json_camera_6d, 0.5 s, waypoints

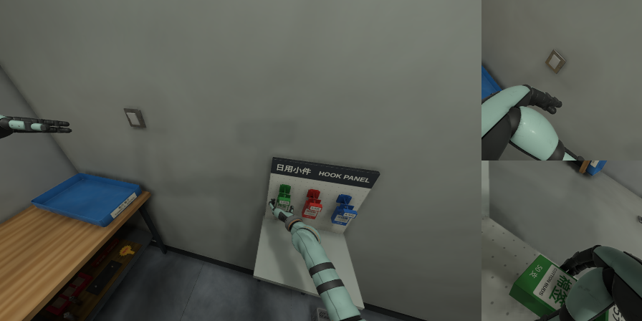R 186 198 715, 36 -29 89, -93 -22 30, 68, tips 13 -1 105, 17 79 105, 3 80 105. L -375 -68 322, 85 -5 53, 53 20 -82, 81, tips 13 10 103, 18 -89 104, 3 -89 105. Base. Camera 750, 0 -82 -57
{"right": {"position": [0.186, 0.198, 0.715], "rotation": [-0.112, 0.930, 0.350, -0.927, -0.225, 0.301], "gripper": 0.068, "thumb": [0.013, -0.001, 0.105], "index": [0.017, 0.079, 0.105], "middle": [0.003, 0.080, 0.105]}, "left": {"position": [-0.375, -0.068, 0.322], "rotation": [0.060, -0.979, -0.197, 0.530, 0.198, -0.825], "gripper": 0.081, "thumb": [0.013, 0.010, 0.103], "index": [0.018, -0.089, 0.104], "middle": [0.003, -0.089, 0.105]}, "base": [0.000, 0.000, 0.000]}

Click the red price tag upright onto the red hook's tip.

{"right": {"position": [0.186, 0.198, 0.715], "rotation": [-0.112, 0.930, 0.350, -0.927, -0.225, 0.301], "gripper": 0.050, "thumb": [0.013, 0.007, 0.105], "index": [0.017, 0.068, 0.105], "middle": [0.003, 0.070, 0.105]}, "left": {"position": [-0.375, -0.068, 0.323], "rotation": [0.061, -0.979, -0.197, 0.530, 0.199, -0.824], "gripper": 0.081, "thumb": [0.013, 0.010, 0.103], "index": [0.018, -0.089, 0.104], "middle": [0.003, -0.089, 0.105]}, "base": [0.000, 0.000, 0.000]}
